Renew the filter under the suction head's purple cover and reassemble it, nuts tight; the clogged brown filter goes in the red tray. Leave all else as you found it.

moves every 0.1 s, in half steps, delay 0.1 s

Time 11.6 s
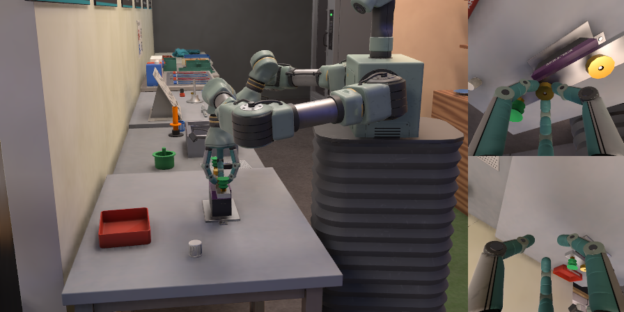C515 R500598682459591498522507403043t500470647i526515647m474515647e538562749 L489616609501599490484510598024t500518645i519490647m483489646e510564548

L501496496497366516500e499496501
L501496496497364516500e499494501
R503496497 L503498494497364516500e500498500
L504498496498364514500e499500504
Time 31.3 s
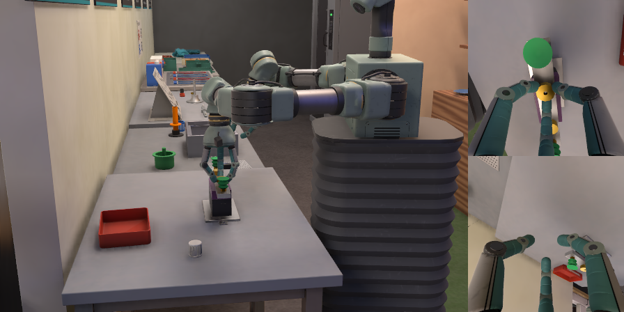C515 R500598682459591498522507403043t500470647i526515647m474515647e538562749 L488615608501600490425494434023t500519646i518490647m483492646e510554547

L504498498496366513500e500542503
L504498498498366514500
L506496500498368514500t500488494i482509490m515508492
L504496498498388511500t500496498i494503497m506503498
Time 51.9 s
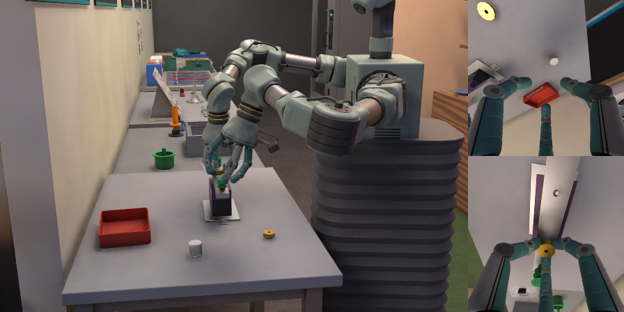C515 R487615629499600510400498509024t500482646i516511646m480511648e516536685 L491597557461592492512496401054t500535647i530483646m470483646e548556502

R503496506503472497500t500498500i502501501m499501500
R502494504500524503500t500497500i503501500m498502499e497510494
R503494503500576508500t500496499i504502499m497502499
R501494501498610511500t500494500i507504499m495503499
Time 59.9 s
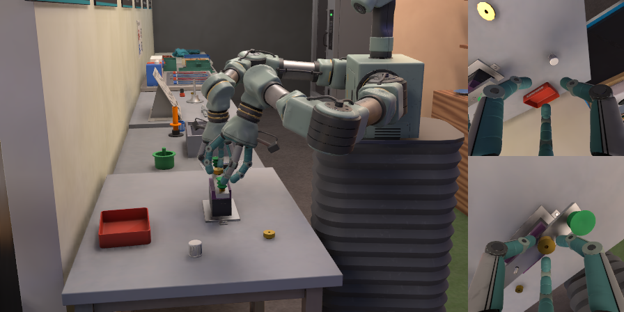C515 R487614629499599510596498527040t500472646i524514646m475514646e514545687 L491597557461592492512496401054t500535647i530483646m470483646e548556502

R501496501498634514500
R504496501499634513500
R504498501499634513500e498532496
R501498501498634514500
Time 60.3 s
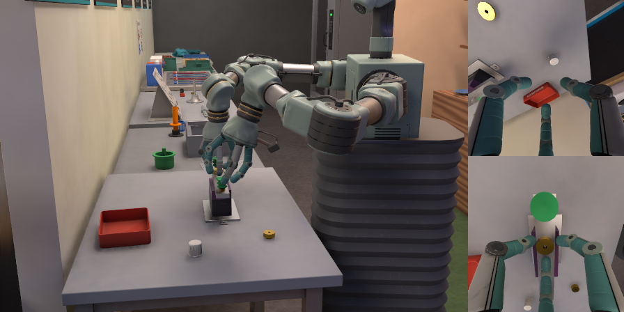C515 R487614629499599510579507440040t500472646i524514646m475514646e514550688 L491597557461592492512496401054t500535647i530483646m470483646e548556502

R503500503498634514500
R503498503499634516500
R503500503499634513500
R503502503498634514500t500504500i497498500m503498500
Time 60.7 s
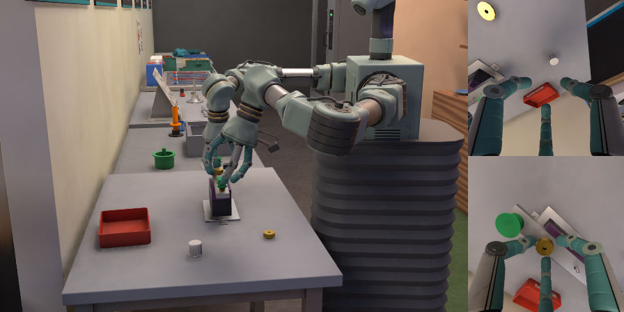C515 R487614629499599510509510401040t500472646i524514646m475514646e514555688 L491597557461592492512496401054t500535647i530483646m470483646e548556502

R502502504498634514500i496498500m504498500e501542496
R502502504499626513500t500504500
R503500503499590510500t500504500i496498500m504498500
Rt500504500i496498500m504498500
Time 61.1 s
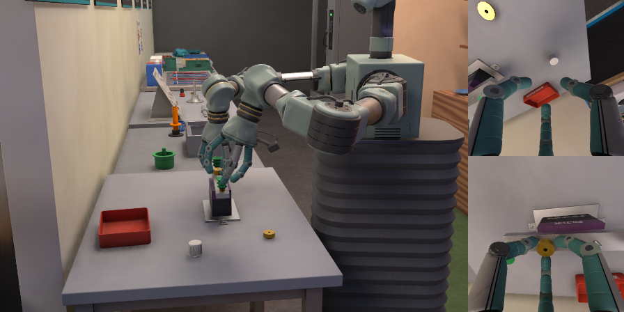C515 R486615629499599510443508418032t500477646i520512646m479512646e514560688 L491597557461592492512496401054t500535647i530483646m470483646e548556502

Rt500504500i496498500m504498500
Rt500499500i496498500m499500500
Rt500501499i499499499m502499499
R503498503500492500500t500508497i492495496m510494496
R503498503500454494500t500513495i485491492m517490492
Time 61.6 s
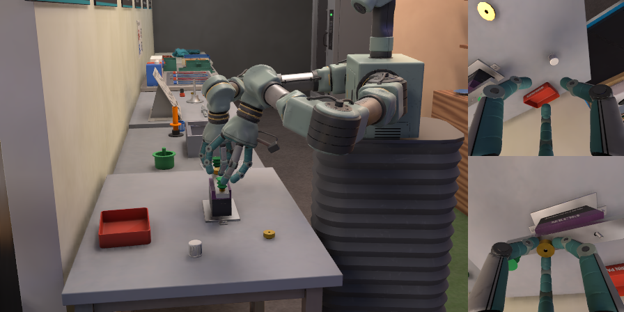C515 R487615629499599510434507425027t500478646i517510647m480512647e514562688 L491597557461592492512496401054t500535647i530483646m470483646e548556502

R503496503501410490500
R501496501501380487500
R501496501502368486500
R501496501502366486500i487493493
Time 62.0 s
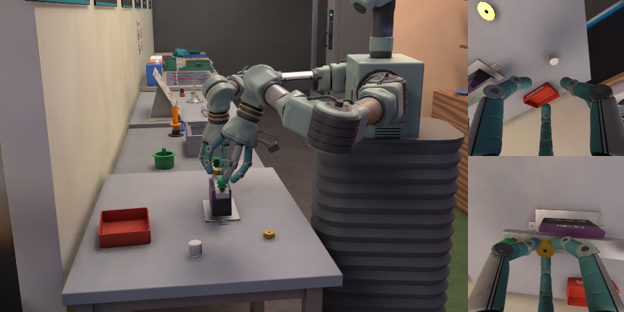C515 R487615629499599510482510402024t500480646i516509646m481510646e514557689 L491597557461592492512496401054t500535647i530483646m470483646e548556502

R501496501502364486500
R501496501499364486500
R503496500501364484500m515492493
R503496500502366486500t500514493i483493491m516491492
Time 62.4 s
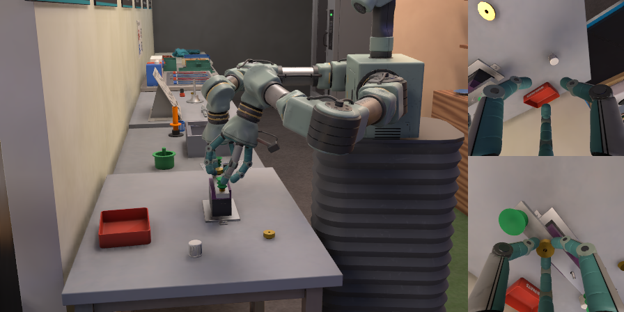C515 R486615629499599510552510415024t500480646i517508646m482510646e514552689 L491597557461592492512496401054t500535647i530483646m470483646e548556502

R503496500502366486500t500516492i481491489m518490490e501482490
R504496498502366486500t500517491i479490487m519489489
R506496500501364484500i478490487m519488489
R506496500502364486500t500516492
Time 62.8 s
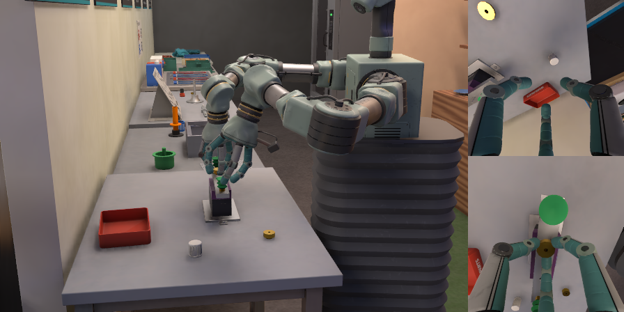C515 R486615629499599511600502490023t500481646i517508646m483511645e514547688 L491597557461592492512496401054t500535647i530483646m470483646e548556502

R507496498502364486500
R507496498502364486500
R507496501502364486500
R507496501503364484500t500515493i477490486m518487490
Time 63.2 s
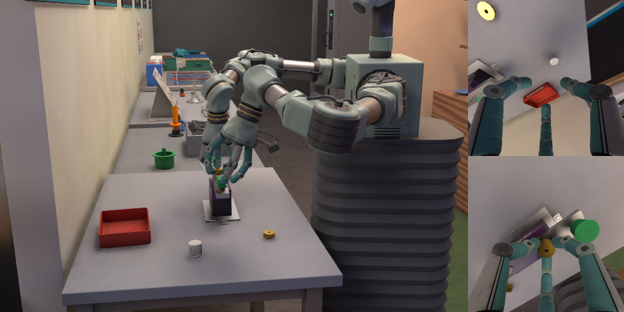C515 R486615629498599510574494567023t500481645i517509647m483512645e514542687 L491597557461592492512496401054t500535647i530483646m470483646e548556502

R507496501503366484500
R509496502503366484500
R509496502502366486500i477490486m519486489
R509496502502364486500e501494490
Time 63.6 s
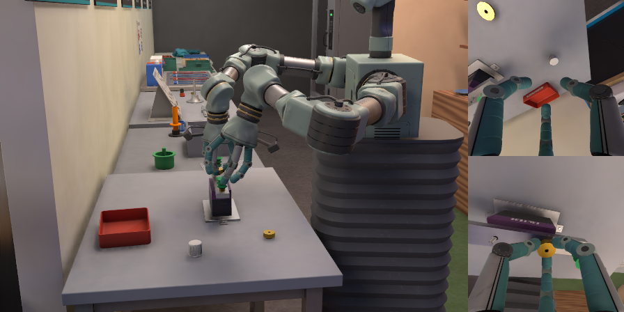C515 R486615629498599510500490599023t500482645i517509647m482512646e515539686 L491598557461592492512496401054t500535647i530483646m470483646e548556502

R507496504502364486500
R507496504503364484500t500514494m520486487
R506496505503366484500
R506496505504366487500
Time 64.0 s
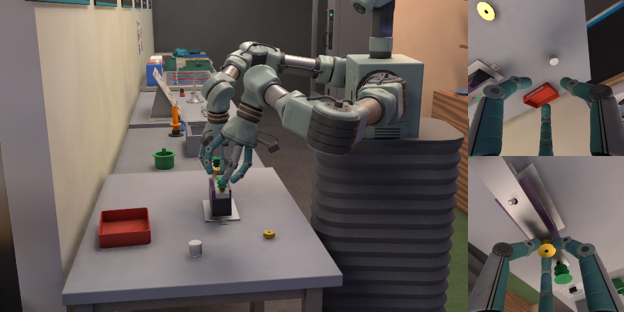C515 R486615629499599510426492567023t500482645i516510646m481511647e515537685 L491597557461592492512496401054t500535647i530483646m470483646e548556502

R506496505502370486500t500510496i483492491m517489491
R504496504502388489500t500504499i494497498m506497498
R503496506502418491500t500499500i501500500m500501500
R503494506501470499500t500498499i502501500m499501499
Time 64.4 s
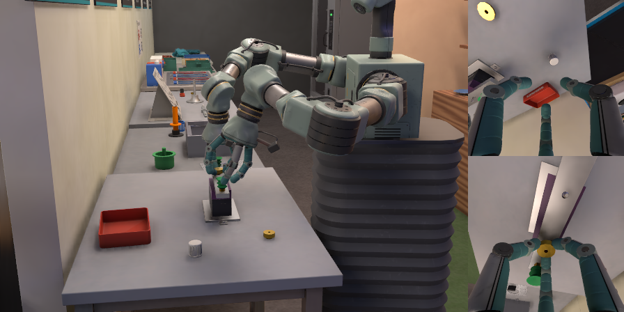C515 R486615629499600510400498505024t500481645i516511646m480511647e516535685 L491597557461592492512496401054t500535647i530483646m470483646e548556502

R503494503500524503500t500497499i503501500m498502499
R503494503499574507500t500496500i503501500m497502500
R503494500499608510500t500494501i506503500m496502500
R503494500499624513500i506503500e497518500
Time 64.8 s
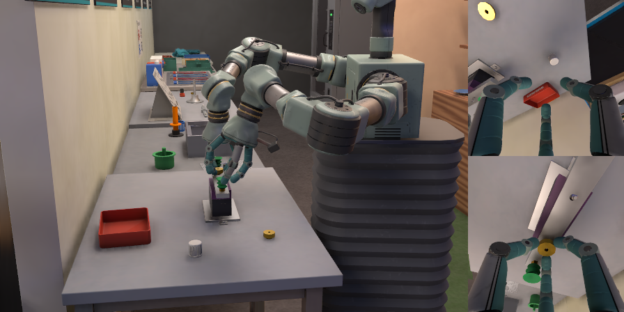C515 R487614629499599510401497515032t500477645i520512647m478514647e516535685 L491597557461592492512496401054t500535647i530483646m470483646e548556502

R503494500498630514500i504502500
R503496503499632516500t500498501i501500500
R503496503498632514500m499500500
R504498501498632514500
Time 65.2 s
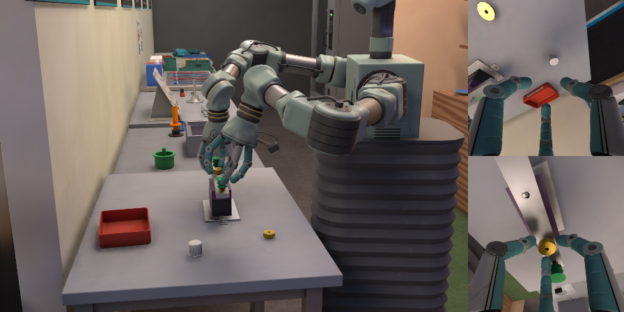C515 R486614629499599510434491575039t500473646i525514647m476514647e516537685 L491597557461592492512496401054t500535647i530483646m470483646e548556502

R503498503498632514500
R504498501498632514500
R503498503499632513500
R503498503499632513500
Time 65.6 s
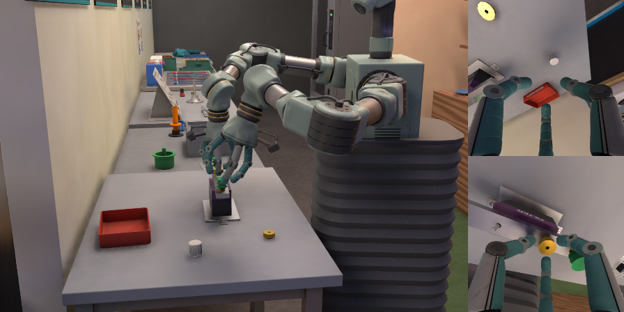C515 R487614629499599510510490599040t500472647i524514647m476514647e515539686 L491597557461592492512496401054t500535647i530483646m470483646e548556502

R501498501498632514500e496524499
R501498501499632516500
R503500503499632516500
R503502506499632513500
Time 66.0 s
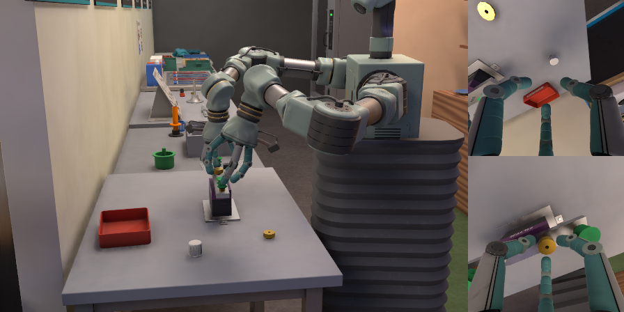C515 R486614629499599511585495553039t500472647i523513646m476514647e514543687 L491597557461592492512496401054t500535647i530483646m470483646e548556502

R503500506498632514500t500504500i497499500m503498500
R502500504498632514500t500505500i496498500m504497500e497532503
R503500503499624513500t500505500i496498500
R503500503499586510500t500505500i496498500m504498500
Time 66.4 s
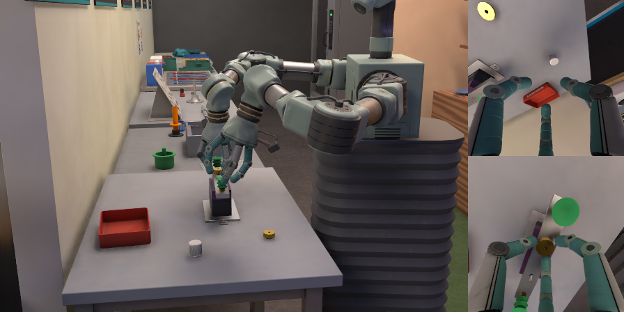C515 R486614629499599510597504476033t500476647i521512647m478512647e514548688 L491597557461592492512496401054t500535647i530483646m470483646e548556502

R503500503499544504500t500505500i496498500m504498500
R504498501t500500499i496498500m504498500
R504498501500502500500t500499499i499500500m504497500
Rt500508497i493496497m507496497
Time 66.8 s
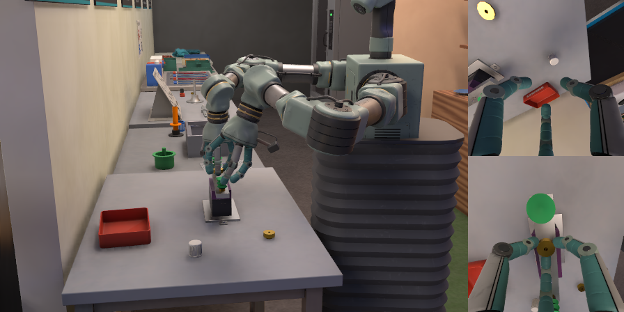C515 R486615629499599510586506449027t500477647i518510647m482511647e514549688 L491597557461592492512496401054t500535647i530483646m470483646e548556502

R503498503500492500500t500516494i485491492m515492492
R503498503501456496500t500516494i485491492
R506496503501416490500t500516494i483490491m516491491
R504496501501386487500t500517492i482488489m519490489
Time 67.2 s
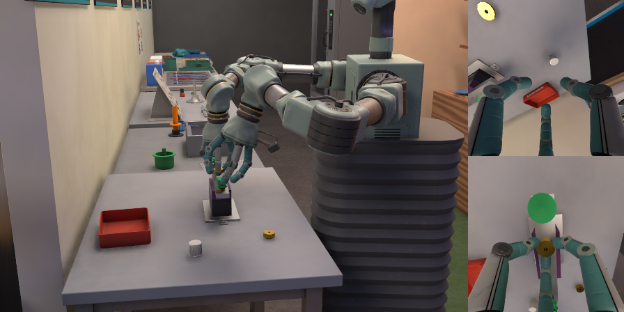C515 R486615629499599510592505462024t500479646i517511646m483509646e514548688 L491597557461592492512496401054t500535647i530483646m470483646e548556502

R504496501501376487500t500518492i480486488m521490488
R504496501501374487500
R504496501501372487500i481486487
R504496501502372486500
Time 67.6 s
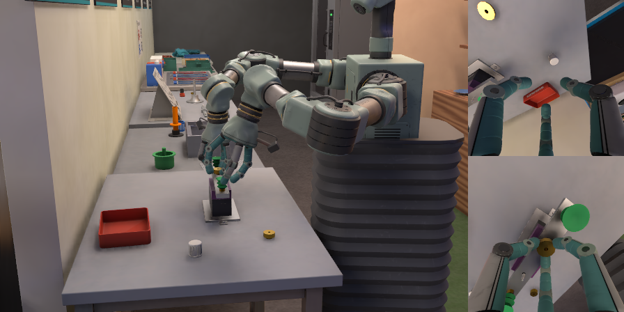C515 R486615629499599510594497535023t500480646i517511647m483509646e514544687 L491597557461592492512496401054t500535647i530483646m470483646e548556502

R506496503502372486500
R506496503502374486500
R506496503502374486500i480485486e501494493
R504496501502374486500
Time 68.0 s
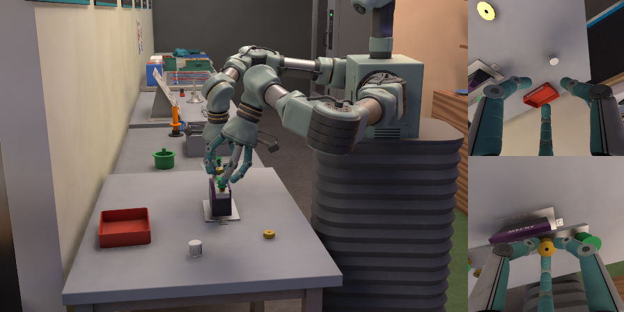C515 R486615629499599511550492586023t500481646i517511647m483510646e515541686 L491597557461592492512496401054t500535647i530483646m470483646e548556502

R504496501502374486500
R503496503502374486500
R503496503502374486500
R503496503502372486500t500515493i481483487m521490487
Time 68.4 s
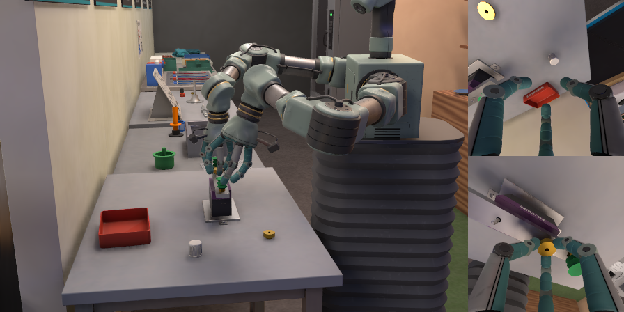C515 R486615629499599510466490594023t500481646i517512646m483510647e515538686 L491597557461592492512496401054t500535647i530483646m470483646e548556502

R503496503501372487500
R503496503497372489500
R503496503494376489500
R503496503491394492500
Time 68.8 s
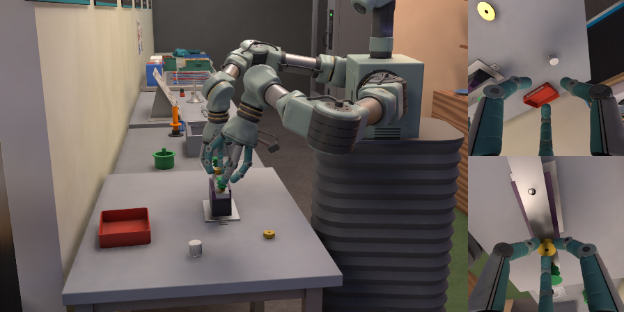C515 R486614629499600508410495543023t500481646i517511646m483510646e516536687 L491597557461592492512496401054t500535647i530483646m470483646e548556502

R503498503490420493500
R503494503490452496500
R504492501490478499500
hold
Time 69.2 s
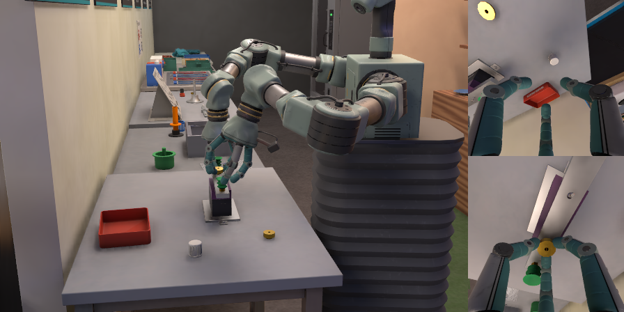C515 R486614629500600502400500498023t500480646i518510646m484510646e516536690 L491597558461592492512496401054t500535647i530483646m470483646e548556502

hold
hold
R503490503493500496500i480486488m519491490
R502482504487500491500t500515493i481486488m518492490
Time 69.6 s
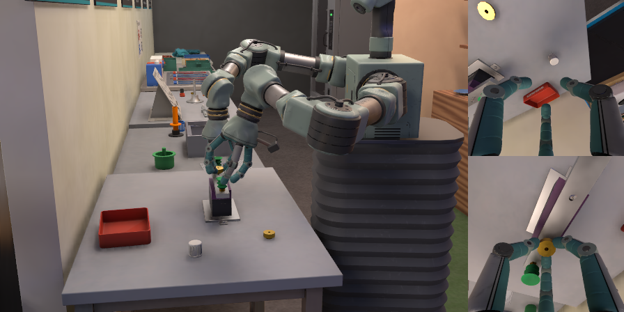C515 R486614629500600500400500497023t500480646i518510646m484510646e516536692 L491597557461592492512496401054t500535647i530483646m470483646e548556502

R502464504t500514494i482487489m517492491
R506452505494504495500i483487489m516492491
R517444520499514499500t500513494i483487490m515492492
R529448540500526500500i483488490
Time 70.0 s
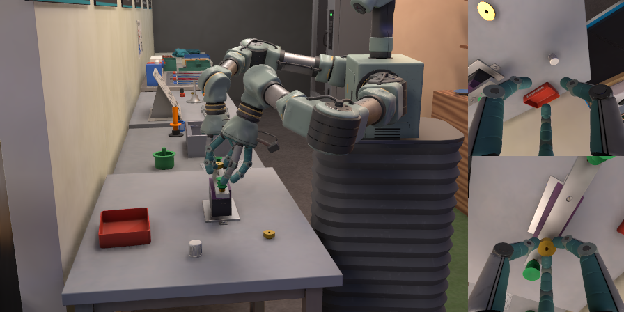C515 R487608630504600494400504498024t500480647i519510646m485510645e516534696 L491597557461592492512496401054t500535647i530483646m470483646e548556502

R540460558500536500500m514493492
R544476567500542500500
R547488570500544500500
R547494567500544500500
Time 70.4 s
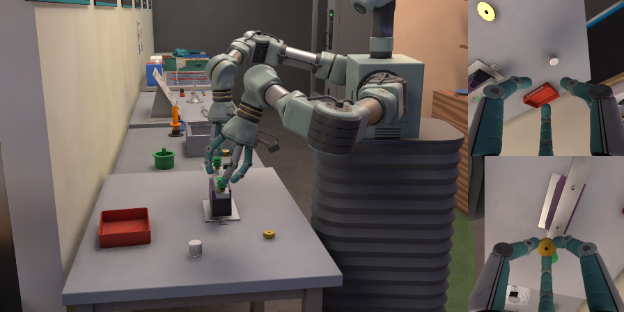C515 R493602639502600494402504520024t500480647i519510646m485510645e520529709 L492597557461592492512496401054t500535647i530483646m470483646e548556502

R548496566500544500500m513493493
R548498566500544500500
R547498567500544500500t501513494e525510571
R547500567500544500500t501513494
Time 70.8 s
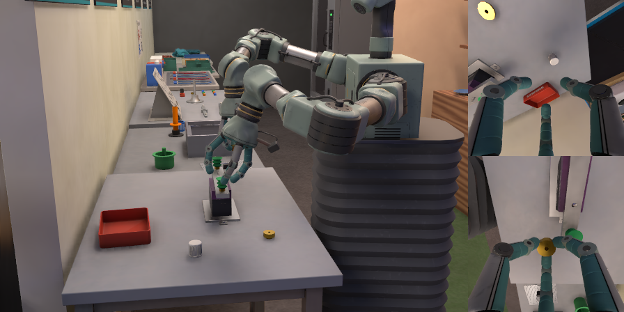C515 R501602651500600493411503545024t500480647i519510646m484510645e524529722 L491597557461592492512496401054t500535647i530483646m470483646e548556502

R549510568501544499500
R546528566501542499500
R541560559500536500500
R533588547499530499500
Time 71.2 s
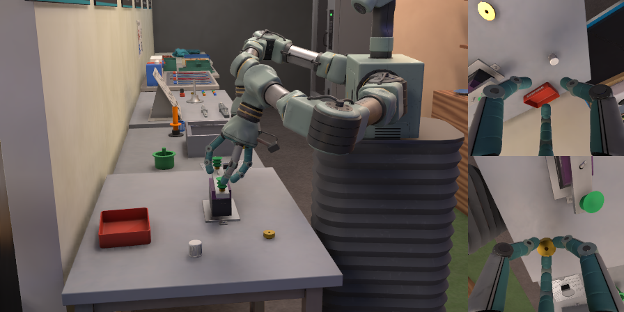C515 R509605663499600494426503567024t500480647i519510646m484510645e529533734 L492597557461592492512496401054t500535647i530483646m470483646e548556502

R526610534499522499500
R517618520500514500500
R511616512
R506604505
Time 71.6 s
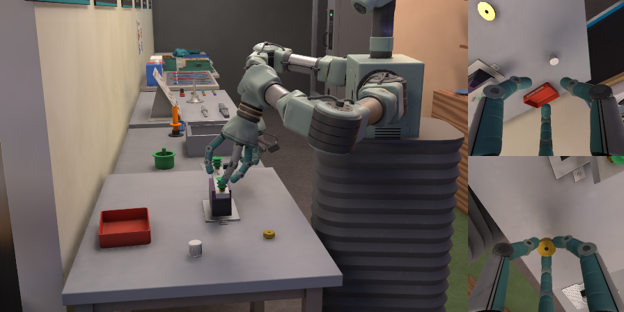C515 R512622668498600493435504576024t500480647i519510646m484510645e529544738 L491597557461592492512496401054t500535647i530483646m470483646e548556502

R503578503t501513494i482489490m512493494
R503554503t501510496i487492493m509494496
R503534503t500503499i495497498m503498499
R504520501t500499500i501500500m500501500
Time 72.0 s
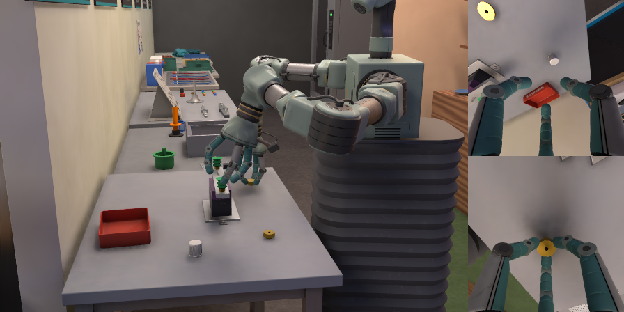C515 R513639669498600494435504576024t500480647i518510646m484510646e528555737 L491597557461592492512496401054t500535647i530483646m470483646e548556502

Rt500498500i502500500m499501500
R501502501t500497500i503501500m498502500
Rt500496500i504501500m497502500
Rt500493500i506504500m493504500
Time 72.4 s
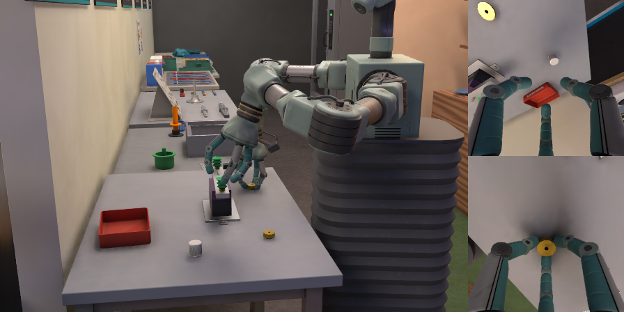C515 R513641668498600494435504576030t500477647i521511647m482511646e528556736 L492597557461592492512496401054t500535647i530483646m470483646e548556502

Ri504503500m494503500
Rm495502500
R501496501i501501500
R501488501t500495500i505503500m494503501 L502498513500500497500
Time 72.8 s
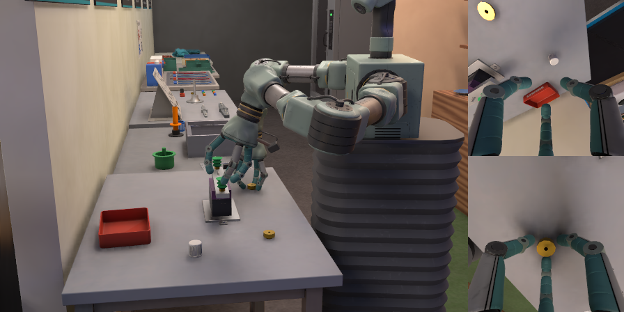C515 R513641669498600494435504576042t500470647i526514647m476515646e528556736 L491597557461592492512496401054t500535647i530483646m470483646e548556502

R501474501 L501500525501500493500
R501448501 L500504551503500484500
R501422501500502500500m498501500 L498508577506500476500
R499396499500508500500 L495514604507500469500
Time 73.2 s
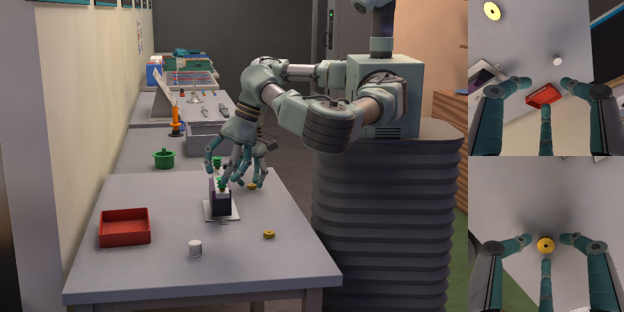C515 R513637668498600494435503576052t500466647i530517647m471517647e528554737 L491598561465593493512497401054t500535647i530483646m470483646e544556504

R496382496499514499500 L494516619507500463500
R489384488500522497500 L496516621508500461500
R485394484500532497500 L496514612508500464500
R481416480501538496500 L497510587507500471500
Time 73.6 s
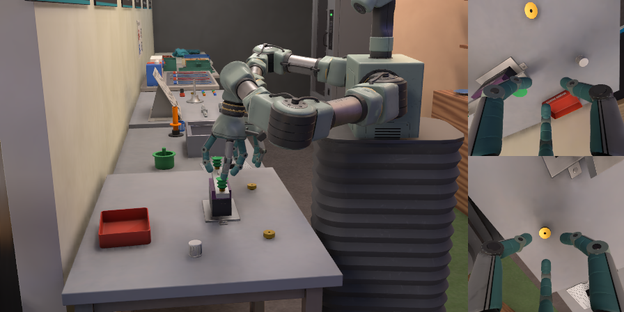C515 R511616667498600494443504582053t500466647i530517647m470517647e529539737 L491602583488599497511499401054t500535647i530483646m470483646e524558524

R478436477501542496500 L500506559505500480500
R478456477503544497500 L502502531
R476468476501544499500 L504500514
R476478478501544499500
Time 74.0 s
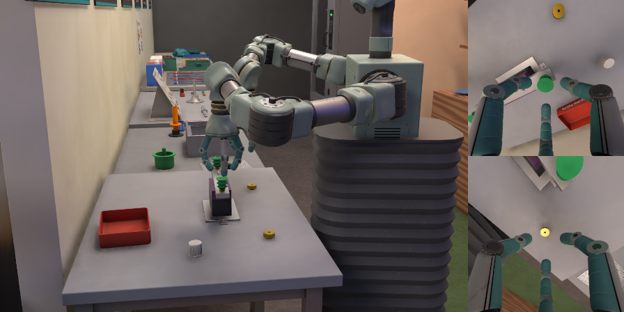C515 R507605663499600495466504594053t500466647i530517647m470517647e528534732 L490603593500600500511500401054t500535647i530483646m470483646e519559531

R476486478501544499500
R476492478501544499500
R476496478501544499500
R476498478501542499500
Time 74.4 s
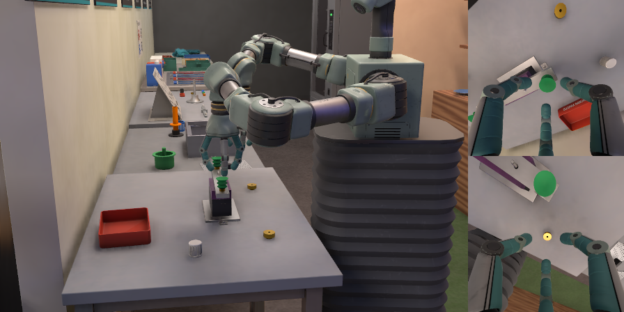C515 R502603659499600496493504600053t500466647i530517647m470518647e525534727 L490603593500600500511500401054t500535647i530483646m470483646e519559531

R476498478501542499500
R476498478501544499500
R478498477501544499500
R476498478501544499500
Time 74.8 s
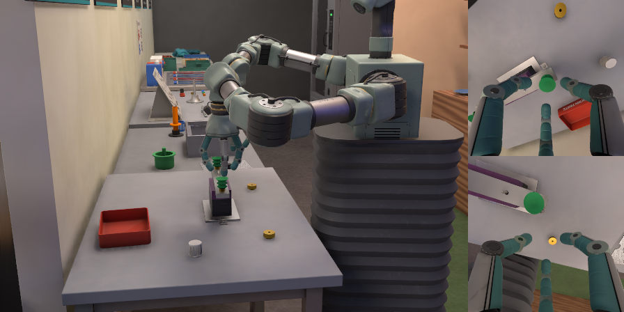C515 R498603656499600497516503599053t500466647i530517647m470517647e523535723 L490603593500600500511500401054t500535647i530483646m470483646e519559531

R476498478500544500500
R476498478500544500500
R476500478500544500500
R476500478501544499500
